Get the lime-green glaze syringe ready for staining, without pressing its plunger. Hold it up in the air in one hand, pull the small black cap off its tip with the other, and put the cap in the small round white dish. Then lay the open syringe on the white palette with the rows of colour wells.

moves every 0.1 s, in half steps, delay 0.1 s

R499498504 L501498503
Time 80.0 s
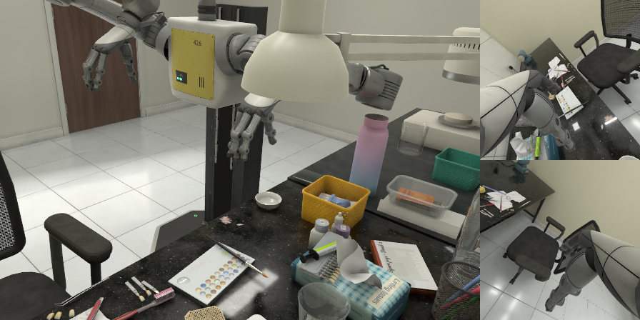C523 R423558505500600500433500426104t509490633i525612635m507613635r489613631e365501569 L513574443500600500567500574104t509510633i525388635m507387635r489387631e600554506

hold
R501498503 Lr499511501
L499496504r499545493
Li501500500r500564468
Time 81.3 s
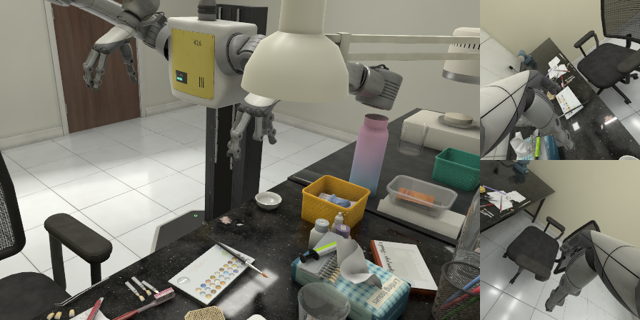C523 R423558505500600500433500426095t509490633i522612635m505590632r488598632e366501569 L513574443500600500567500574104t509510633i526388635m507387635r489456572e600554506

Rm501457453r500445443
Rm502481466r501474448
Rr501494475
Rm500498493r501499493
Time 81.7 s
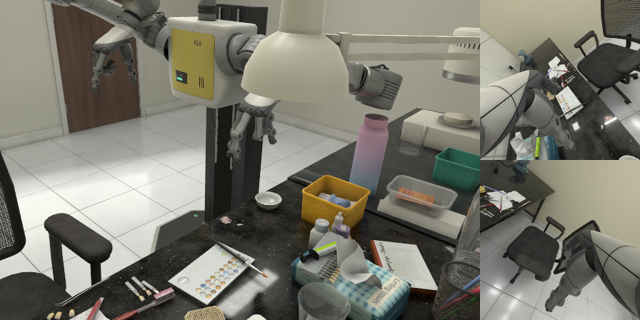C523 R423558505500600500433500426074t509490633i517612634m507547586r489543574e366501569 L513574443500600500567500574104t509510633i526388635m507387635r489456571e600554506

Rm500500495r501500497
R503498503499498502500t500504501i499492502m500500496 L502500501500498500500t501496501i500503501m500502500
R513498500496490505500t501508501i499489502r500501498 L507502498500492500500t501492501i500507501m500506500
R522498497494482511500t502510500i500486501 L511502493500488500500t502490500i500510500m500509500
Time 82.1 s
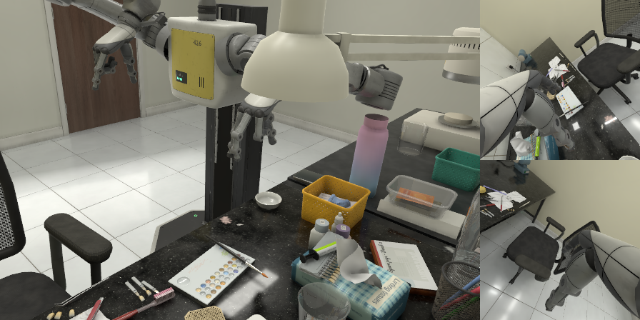C523 R424558505498600499435498424067t509494634i516606635m507547581r490543572e366500568 L513574442500600501565500576100t509506634i526391636m507390635r489456571e600554506

R531496496493478514500t502511500i500488499 L515504488498484499500t502489500i500510500m500511500
R536496496492474516500t502509500i500490497 L518506485498480499500t502490500i500509499m500511500
R538496495491472518500t502510497i500491493 L521508484500476500500t502490500i500509500m500511500
R538498495491470518500t502510494i500491491 L523508483500476500500t502490500i500510500m500511500
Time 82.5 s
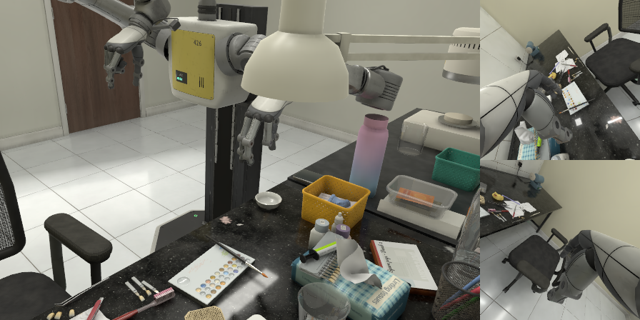C523 R431558503487599492452487414046t511506634i516590633m507547581r489543572e372497565 L517576439500600501554500584074t511493634i526404635m506403635r489456571e601554507

R540498495491470518500t502511490i500490491 L523506483498474499500t502490500i500511500m500511500
R540498495491470518500t502510491i500490495 L521508482498474499500t502490500i500511500m500511500
R538496495491468520500t502510494i501490498 L522508480500474500500t502490500i500511500m500511500
R538496495491468518500t501509497i501490499 L524508481500474500500t501491500i500511500m500511500
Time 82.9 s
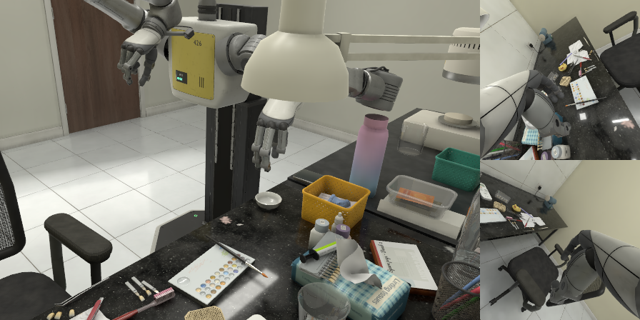C523 R438557501477596483472477407029t514519624i517579624m507547581r489543572e376495563 L521578435500600500538500592051t513483634i526415636m506415635r489456571e601555507

R540496495491470518500i501490500 L524508481498474499500t501491500i500511500m500511500
R540498495491470518500t501504500i501495500 L524508481498474499500t501491500i500511500m500512500
R539498497491470518500t501503500i501495500 L524508481500474500500t501491500i500506500m500505500
R537498497489470517500t501505500 L523508483500474500500t501493500i500506500m500505500
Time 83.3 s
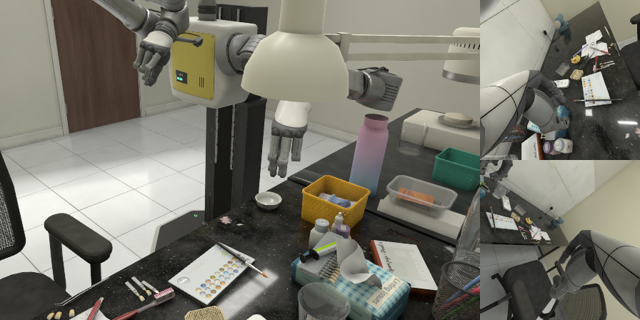C523 R447557498468590470501468405016t516526622i518570624m507547580r489543572e383491560 L528581429499600501517499599024t515471634i526430636m506430635r489456571e600554507

R538498495489468517500i500497500 L521508482498474499500t500497500m500503500
R538498495491468518500t501505500 L522508480499474497500t500497500e495486490
R536496496491470518500t501505500 L524508481498474499500t500495499i499504499m500503499r500500499e496484492
R536498496491470518500 L524508481500474500500t500501500i500500499m501500500r501500500e493488489
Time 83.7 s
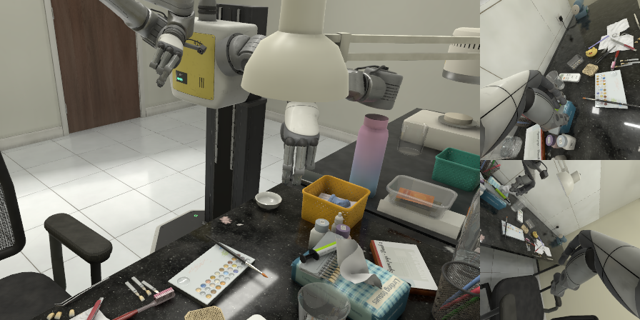C523 R455556496464582456528464411009t517532622i518567624m507547580r489543572e388489559 L533583424500600500497500600016t516466634i526434635m506433635r489456571e600552506

R537498497491470518500t500503499i501496498m500500499r500500499 L523508483500474500500t500500501i500499500e493490489
R538498495491468518500t500500501i500499499m500501500 L524508481498474499500m500499500
R536498494491468518500t500501500m500501500 L524510481498474499500
R536498496491470518500i499501501m500500501 L522510480500474500500t500499500r499500500
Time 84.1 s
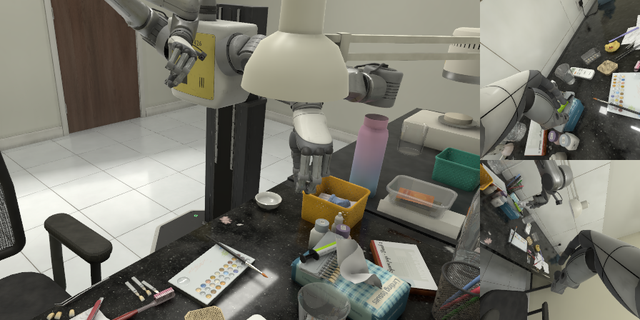C523 R464556493465574442553465423007t517534622i519566623m507547580r489543571e391487558 L538586420500600500477500597017t516466635i526433635m507433635r490456571e599551504

R536498496491470518500r500500501 L525512479500474500500
R536498496491468518500 L525516477498474499500
R536498496491468518500 L525520477499476497500
R534498495489470517500 L523522477501480498500
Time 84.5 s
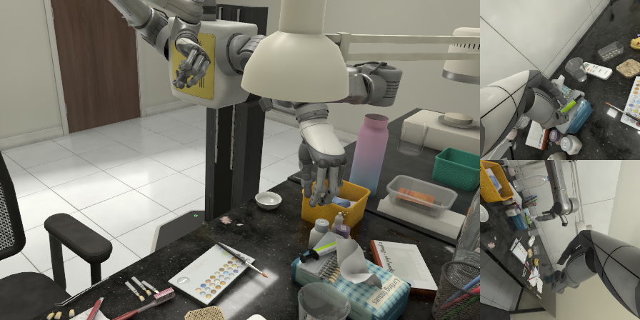C523 R472555491469565430574470440006t517535622i518567624m507547581r489543572e394485558 L543590414500600500459500591017t516465635i526433635m507433635r489457571e597549501

R534498493489470517500 L523524477500482500500
R536498494491468518500 L522526476498486499500
R536498496491468518500 L518528479498490499500e491494488
R534498495491470518500 L512526483
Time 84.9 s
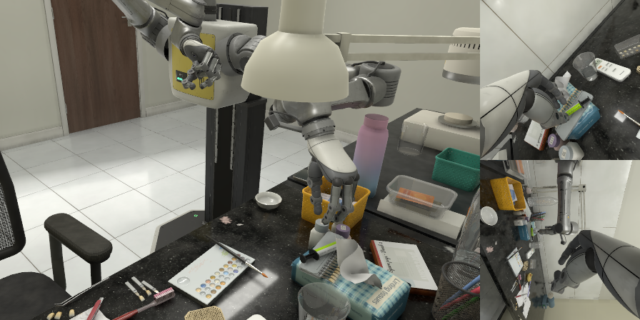C523 R479555489477557421588477458006t517535622i518567624m507547581r489543572e396484558 L547596409500600500450500587017t516465635i526433635m507433635r489457571e595549499

R530498494492472516500 L510522489
R527498495495474515500 L507516492
R525496496495478513500 L503508497
R520496497494482511500
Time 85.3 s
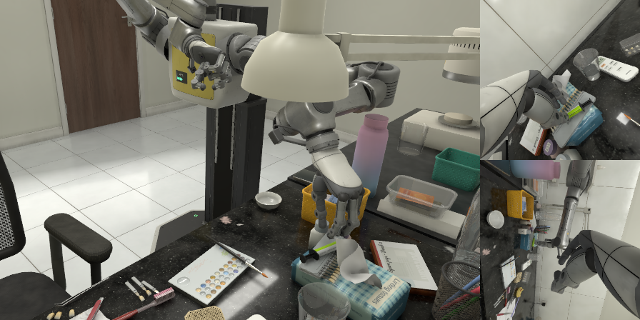C523 R487555487488550414597488479006t517535622i518567624m507547581r489543572e400481558 L549601406500600500449500586017t516465635i526433635m507433635r489457571e594549497

R515498499495484509500
R511498500497488508500
hold
R503498503500498500500
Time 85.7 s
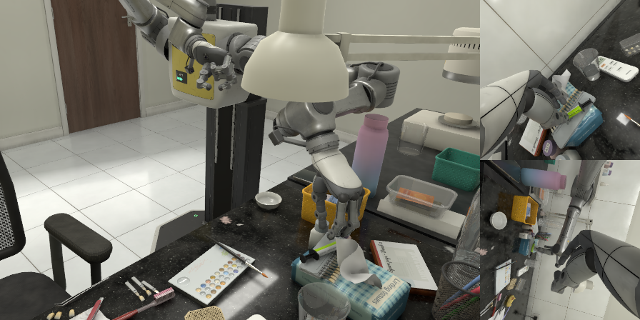C523 R490554486493547412599493488006t517535622i518567624m507547581r489543572e402480559 L549601406500600500449500586017t516465635i526433635m507433635r489457571e594549498

hold
hold
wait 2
R501496504 L500494506
R500496506
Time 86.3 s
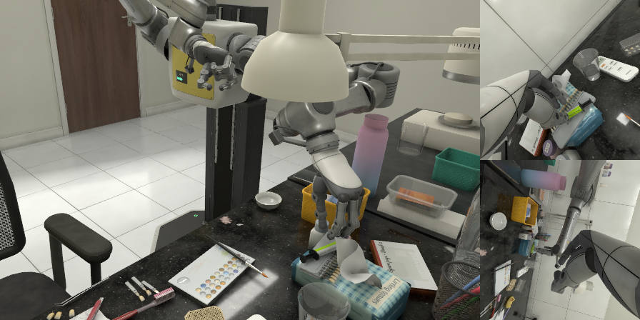C523 R490554486493547412599492488006t517535622i518567624m507547581r489543572e402480559 L550600406500600500449500586017t516465635i526433635m507433635r489457571e594549498

hold
hold
L499500502
L500518500500498500500
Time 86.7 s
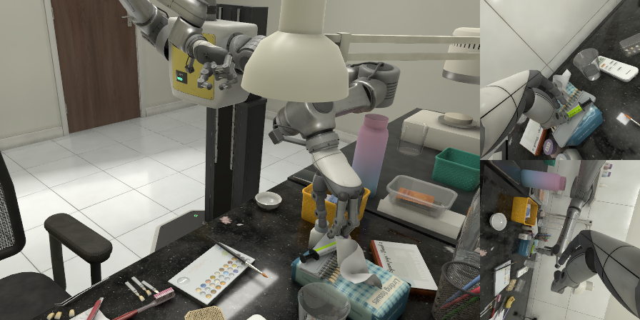C523 R490554486493547412599492488006t517535622i518567624m507547581r489543572e402480559 L549600406500600500449500586017t516465635i526433635m507433635r489457571e594549498

L503536499500496500500
L503542497500496500500
L503540497499496502500
L501532498e494512494
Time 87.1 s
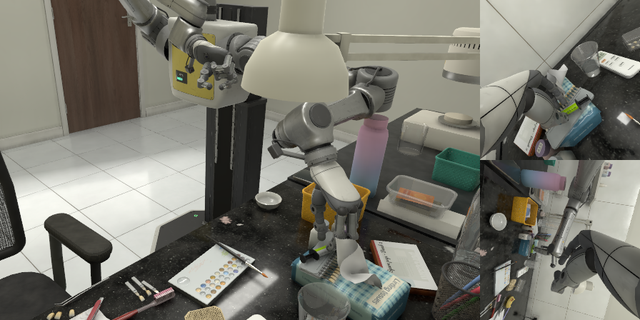C523 R490554486493547412599492488006t517535622i518567624m507547581r489543572e402480559 L550608405500600500447500585017t516465635i526433635m507433635r489457571e593551497

L500522500500498500500
L501508503
hold
L501504503
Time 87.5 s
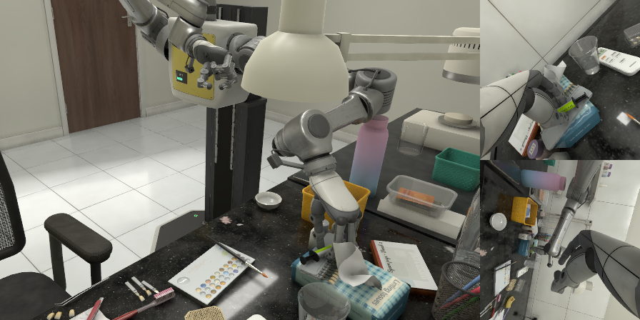C523 R490554486493547412599492488006t517535622i518567624m507547581r489543572e402480559 L550612405500600500446500584016t516465635i526433635m507433635r489457571e593553496

Lt500501499
Lt500499499i500501500
Lt501495500i500505500m500504500
Lt501497500
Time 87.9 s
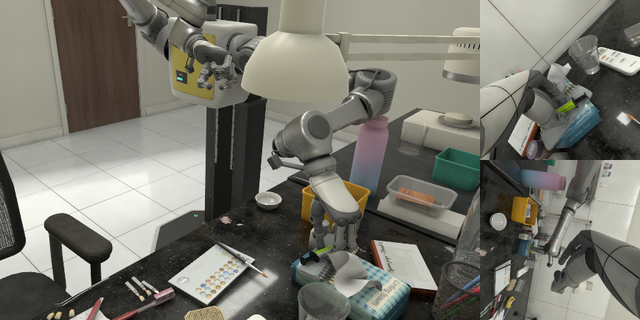C523 R490554486493547412599492488006t517535622i518567624m507547581r489543572e402480559 L550612405500600500446500584014t516464634i526434636m507433635r489457571e593553496

Lt500499500i500505500m500504500
L501500504t500495498i499503499m500502499
Lt501487496i499506498m500504498r500500497
L501500504500500500500t502479493i498508496m500507496
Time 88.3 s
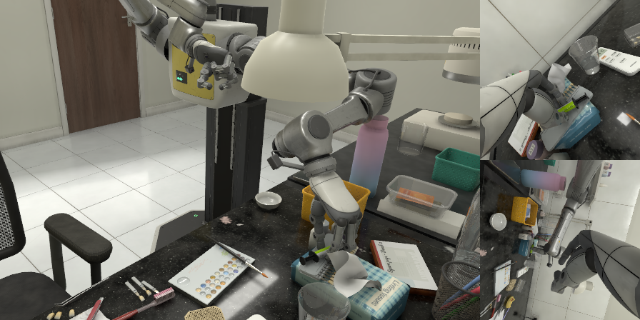C523 R490554486493547412599492488006t517535622i518567624m507547581r489543572e402480559 L550612405500600500446500584012t516464634i526436636m507435635r489457571e593553496

Lt502480493i498509497m500508496r500500497
Lt502480493m499509496r500500497
Lt502481493r500500497
Lt502481493i499510496r500500497
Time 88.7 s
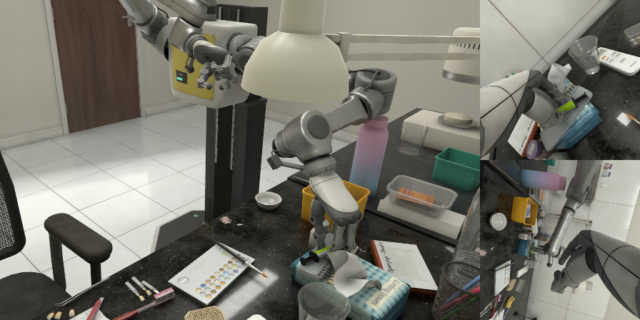C523 R490554486493547412599492488006t517535622i518567624m507547581r489543572e402480559 L550612405500600500446500584010t517462634i525436636m507435635r489456567e593553496

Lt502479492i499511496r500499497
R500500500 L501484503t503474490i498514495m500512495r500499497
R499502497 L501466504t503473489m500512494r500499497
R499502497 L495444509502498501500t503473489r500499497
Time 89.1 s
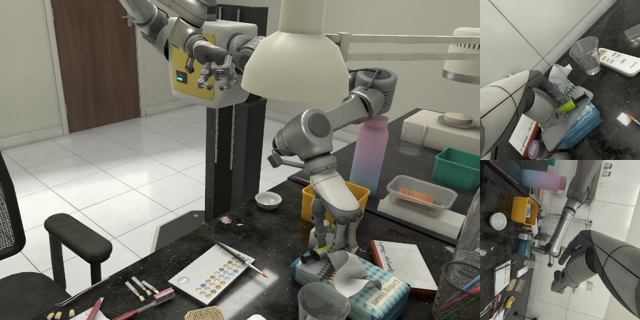C523 R490555486493547412599492488006t517535622i518567624m507547581r489543572e402481558 L550609405500600500446500584010t517462634i526436636m507435635r489455563e593552496

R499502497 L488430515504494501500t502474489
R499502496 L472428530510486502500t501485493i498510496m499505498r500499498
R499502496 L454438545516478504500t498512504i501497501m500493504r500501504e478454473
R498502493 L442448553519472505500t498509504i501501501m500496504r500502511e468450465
